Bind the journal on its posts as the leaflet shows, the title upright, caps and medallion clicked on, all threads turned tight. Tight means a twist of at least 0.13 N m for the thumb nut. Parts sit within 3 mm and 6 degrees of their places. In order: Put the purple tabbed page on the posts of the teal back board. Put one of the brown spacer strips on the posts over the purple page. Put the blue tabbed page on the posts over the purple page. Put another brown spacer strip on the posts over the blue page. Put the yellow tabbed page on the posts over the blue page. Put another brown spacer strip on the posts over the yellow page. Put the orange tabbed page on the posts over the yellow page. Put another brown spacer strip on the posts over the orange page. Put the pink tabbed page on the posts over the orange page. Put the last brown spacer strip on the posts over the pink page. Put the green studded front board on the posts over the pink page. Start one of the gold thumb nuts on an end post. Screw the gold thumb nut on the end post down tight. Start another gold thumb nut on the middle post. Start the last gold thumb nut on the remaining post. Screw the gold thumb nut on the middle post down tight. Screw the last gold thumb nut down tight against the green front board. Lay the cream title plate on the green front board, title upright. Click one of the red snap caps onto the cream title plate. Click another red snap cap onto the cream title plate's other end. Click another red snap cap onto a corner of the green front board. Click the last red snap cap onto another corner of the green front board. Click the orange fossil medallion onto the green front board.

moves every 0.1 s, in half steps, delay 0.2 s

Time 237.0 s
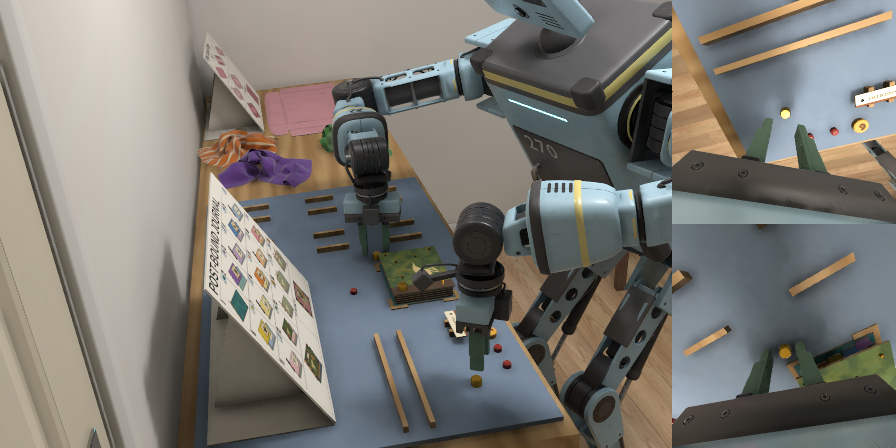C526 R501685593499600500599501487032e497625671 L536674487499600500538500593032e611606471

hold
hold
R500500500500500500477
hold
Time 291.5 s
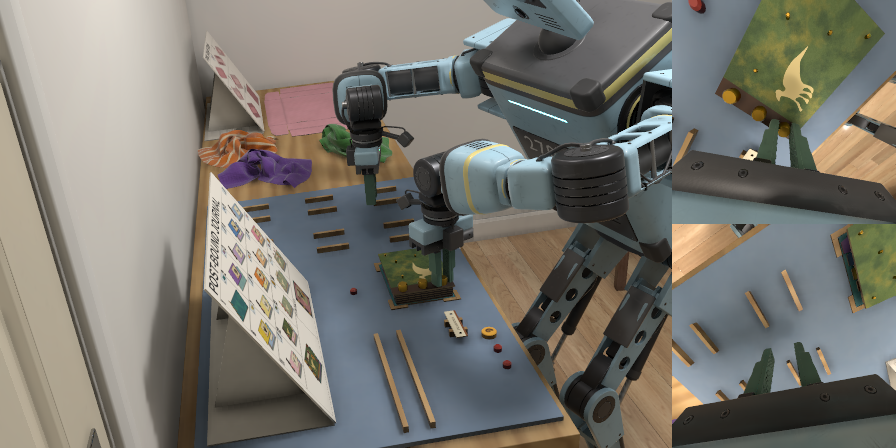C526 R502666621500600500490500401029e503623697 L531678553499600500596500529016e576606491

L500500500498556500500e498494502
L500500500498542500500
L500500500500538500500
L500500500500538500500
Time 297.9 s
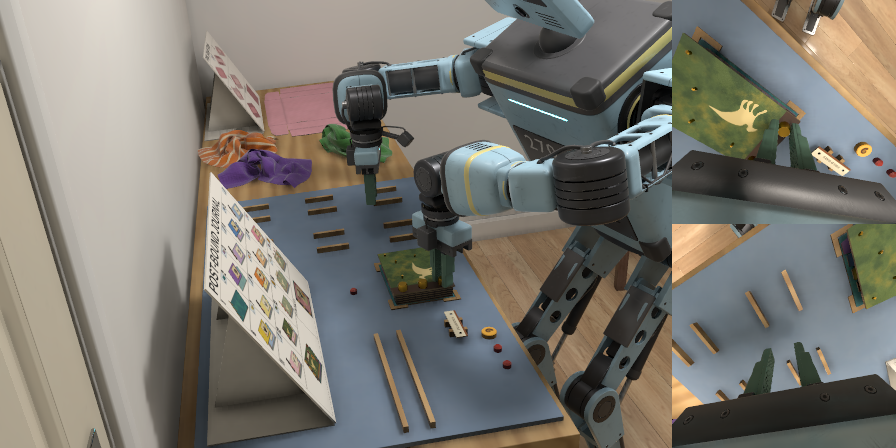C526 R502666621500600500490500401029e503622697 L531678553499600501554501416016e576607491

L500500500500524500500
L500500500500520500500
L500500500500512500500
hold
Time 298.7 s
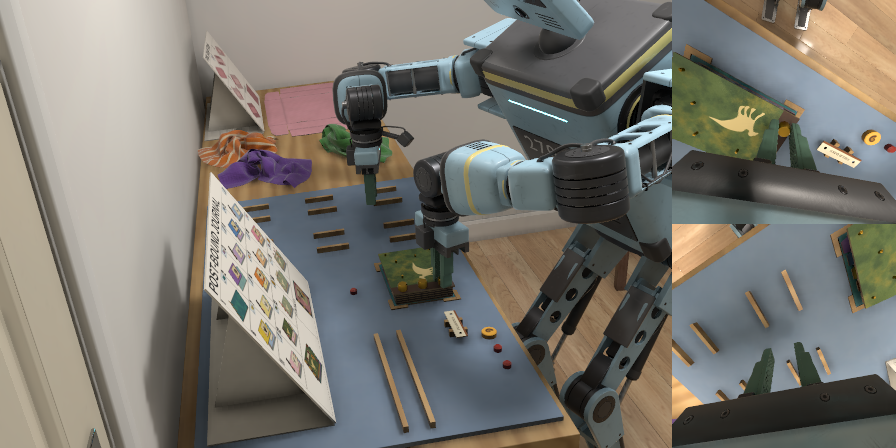C526 R502666621500600500490500401029e503623697 L531678552499600501539501408016e576606491

hold
L500498500
L500494500
L498486500500480500500
L492480499500444500500
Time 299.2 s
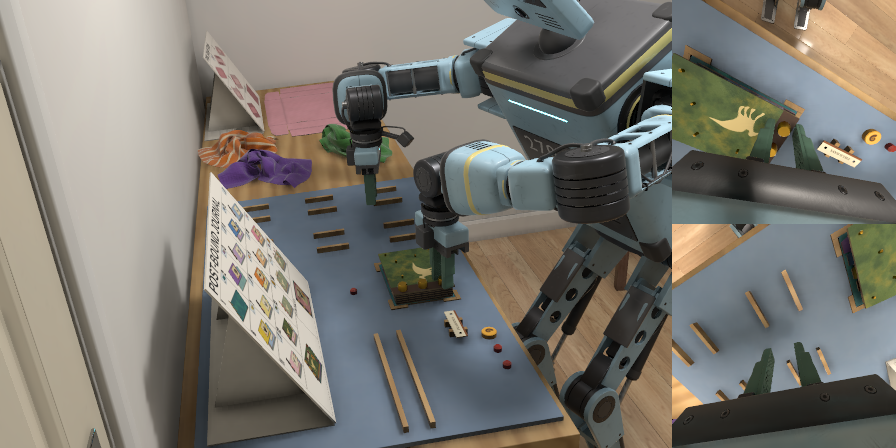C526 R502666621500600500490500401029e503623697 L531678552499600501539501408026e576606491

L482478498500420500500
L470484497500414500500e489486513
L465492495500414500500
L469496495500414502500
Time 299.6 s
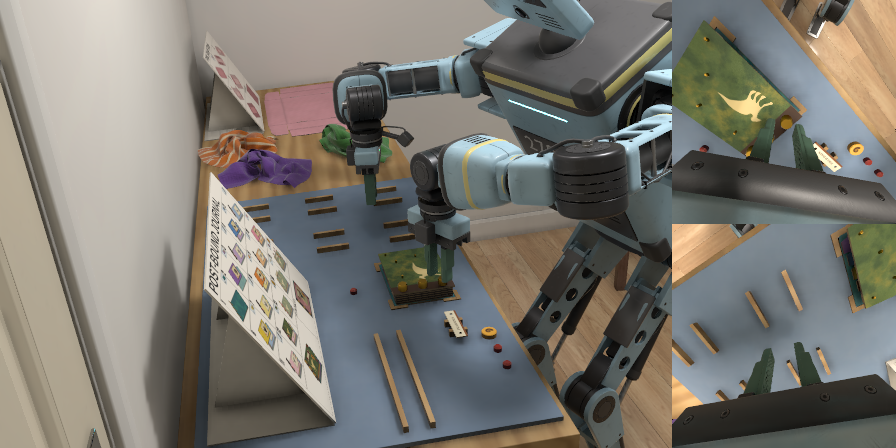C526 R502666621500600500490500401029e503622697 L528674552499600500575501433026e575604492

L478500496500422502500
L486500499500440502500
L494506501500462500500
L498514498
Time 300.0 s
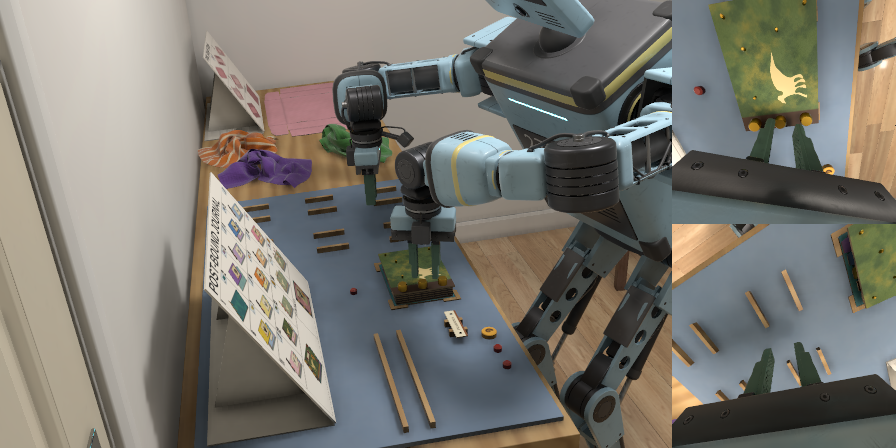C526 R502666621500600500490500401029e503622697 L522673551499600500599501488026e573604494

L500520498
L500518500
L500514500500500500500
L500510500
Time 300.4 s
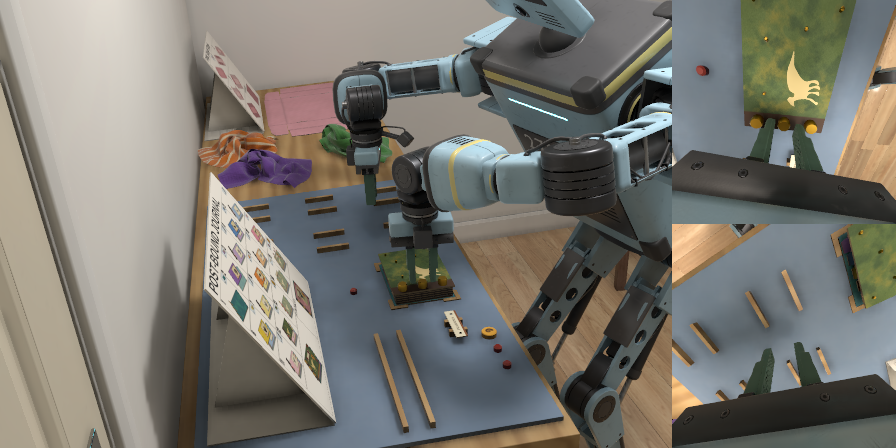C526 R502666621500600500490500401029e503622697 L522676551499600500600501499026e572605494

L500506500500500500483
hold
hold
hold
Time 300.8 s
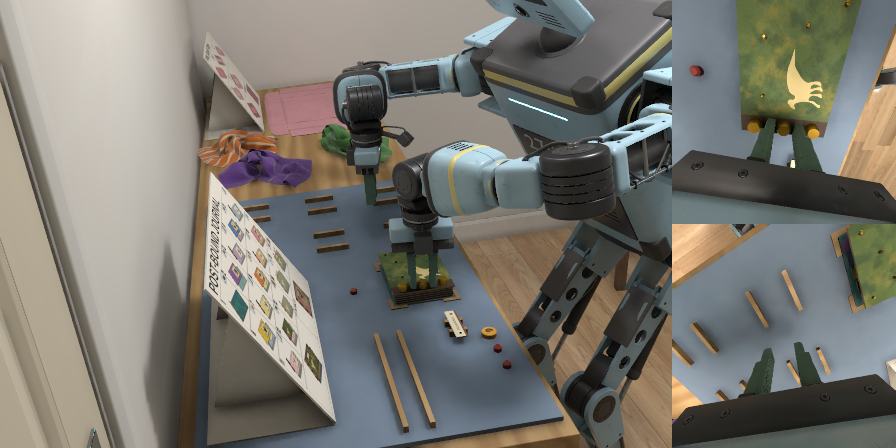C526 R502666621500600500490500401029e503622697 L522678551499600500600501499016e572607495

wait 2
L500500500500512500500e498494502
L500500500500522500500
L500500500500524500500
L500500500500520500500
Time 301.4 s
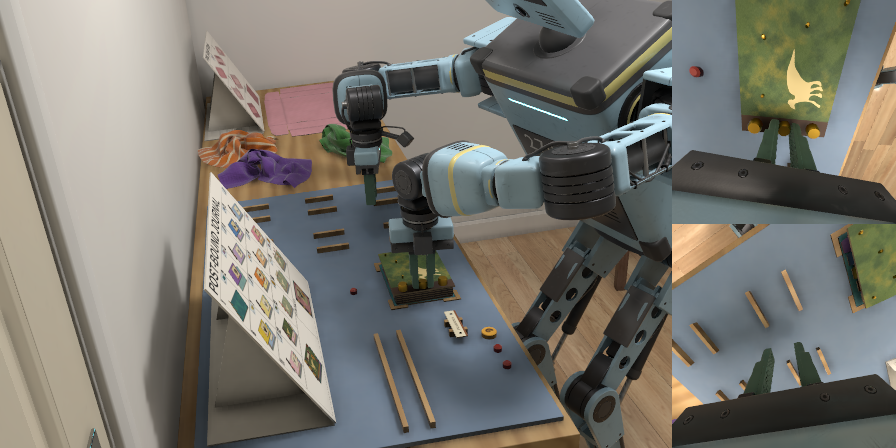C526 R502666621500600500490500401029e503623697 L522678551499600500600501494016e572606495

L500500500500512500500
hold
hold
L500500500500502500510
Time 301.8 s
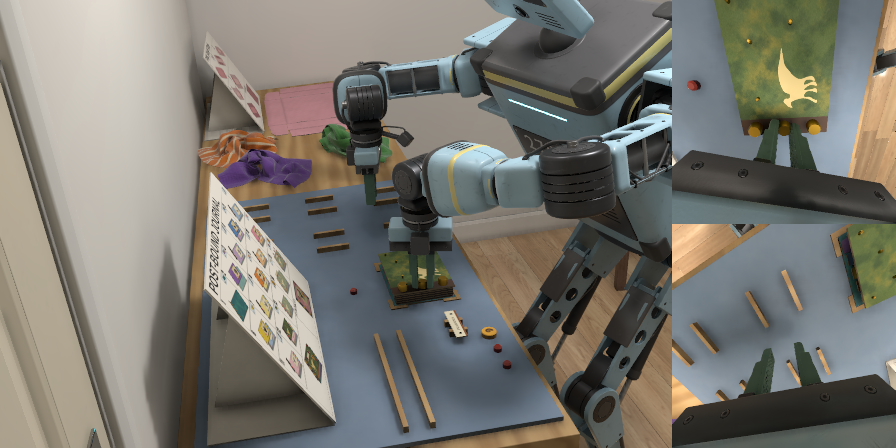C526 R502666621500600500490500401029e503622697 L522678551499600500599501483016e572606495

hold
hold
hold
hold
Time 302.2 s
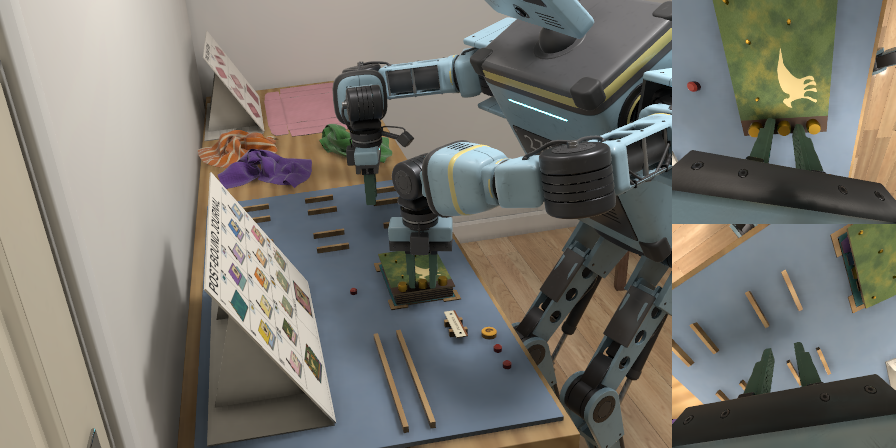C526 R502666621500600500490500401029e503622697 L522678551499600500598501482026e572606495

L500496500
L500488500500494500500
L503476494500462500500
L509470483500428500540
L513474469500412500540e522480480
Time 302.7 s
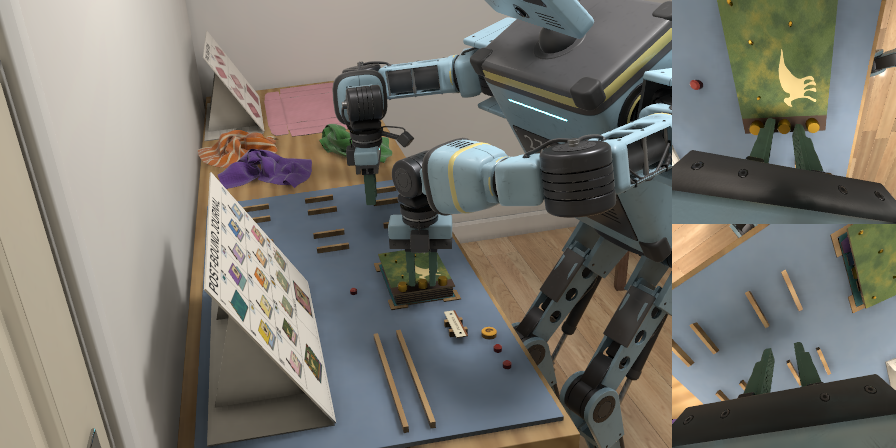C526 R502666621500600500490500401029e503622697 L522676551499600500600501494026e573605494

L518484456500410500540e534480471
L525492440500410500540e547488460
L530498429500410500530e554494455
L530502431500410500500e553500459
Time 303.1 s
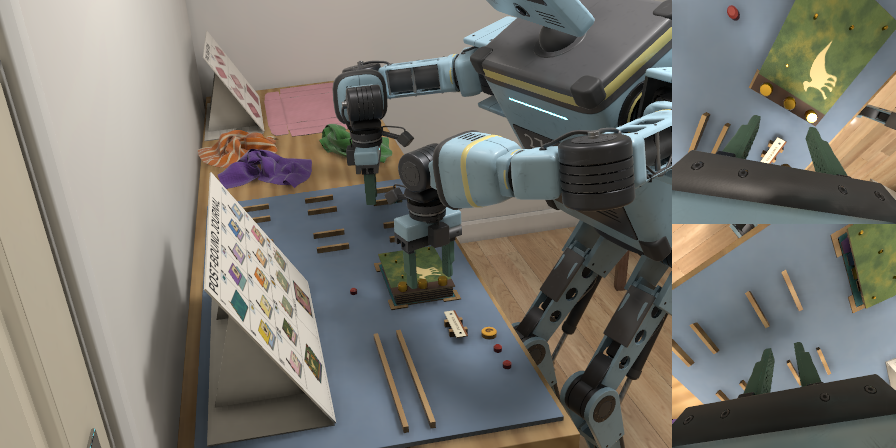C526 R502666621500600500490500401029e504622698 L526671541499600499582501558079e580601488

L525498440500410500500e549496466
L520498452500410500500e540494474
L517500464500414500500e531498481
L510500477500430500500e517498490
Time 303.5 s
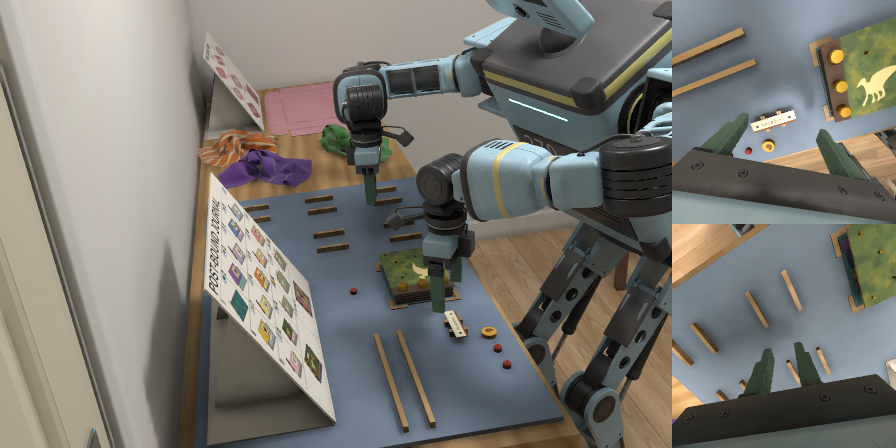C526 R502666621500600500490500401029e503622697 L531671528500600500527500596094e590600480

L505500488500450500500
L501500494500474500500
L502502498500492500500
hold
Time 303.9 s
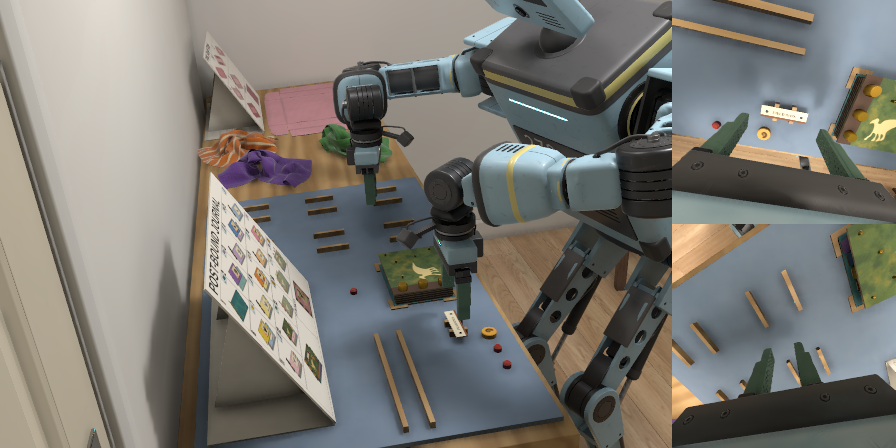C526 R502666621500600500490500401029e503622697 L533671524500600500488500599094e593600479

hold
hold
L498512500
L498524500
L500532502
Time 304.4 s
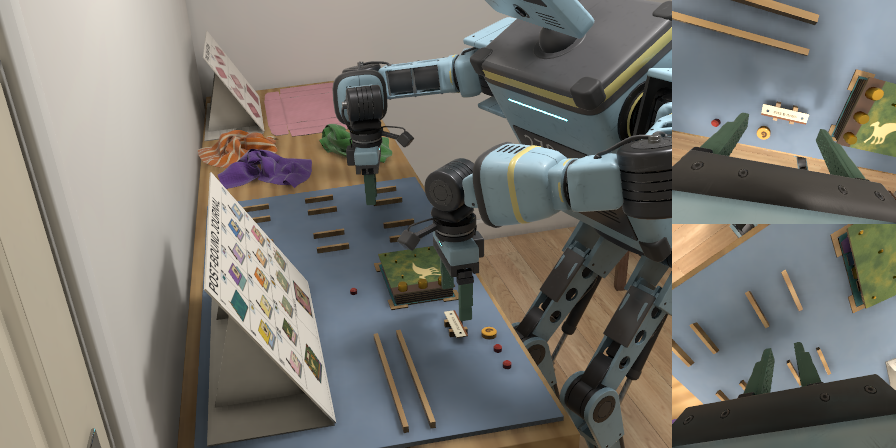C526 R502666621500600500490500401029e503622697 L533672524500600500487500599094e593601479

L498536502
L498534500498500500500
L500528500
L500518500
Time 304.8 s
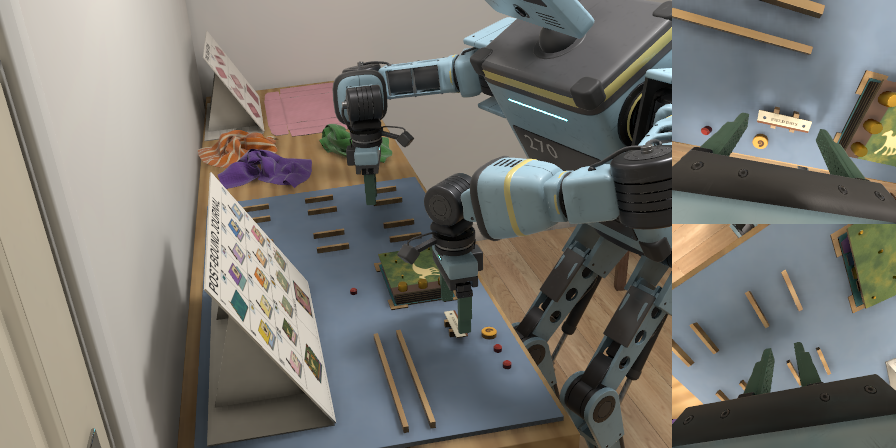C526 R502666621500600500490500401029e503622697 L533680525500600500487501599094e592605479

L500512500
L500506500
hold
L500502500500500500476
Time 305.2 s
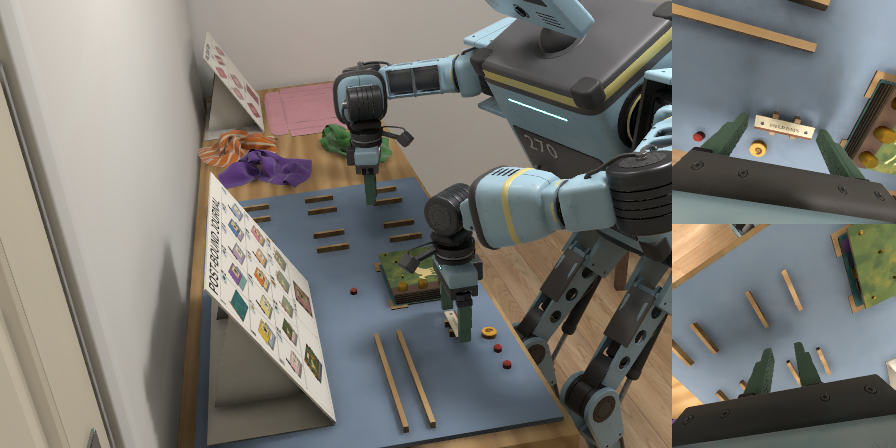C526 R502666621500600500490500401029e503622697 L532683525500600499487501599094e591606479

hold
L500500500
hold
hold
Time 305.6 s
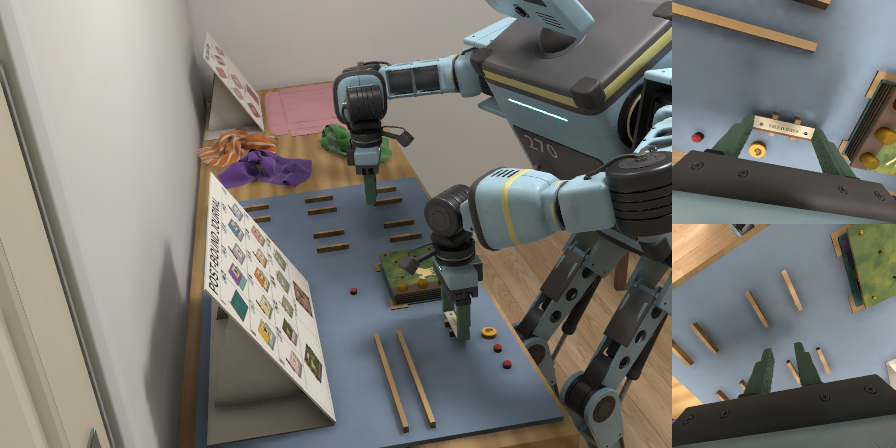C526 R502666621500600500490500401029e503622697 L533683525500600499487501599079e591606479

hold
L500492500
L500484502
L497470510
L494462521
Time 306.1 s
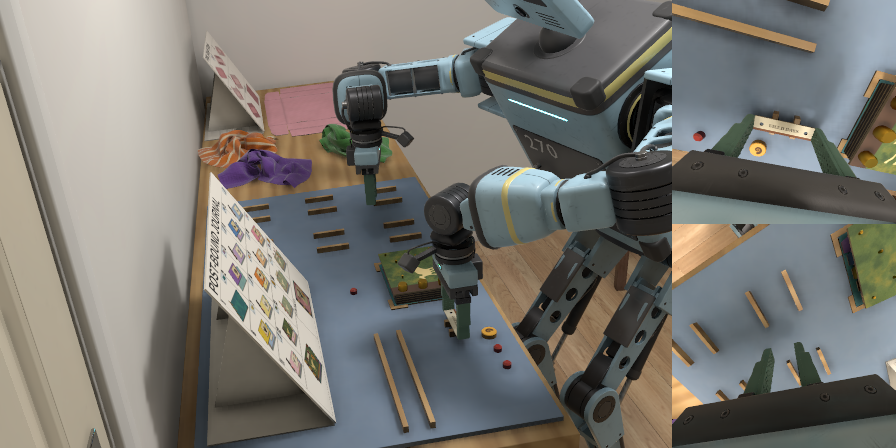C526 R502666621500600500490500401029e503622697 L532681525500600499487501599079e591605479

L487468537e477478516
L481480556e458482530
L472490575500502500500e447492539
L467496589e434500552
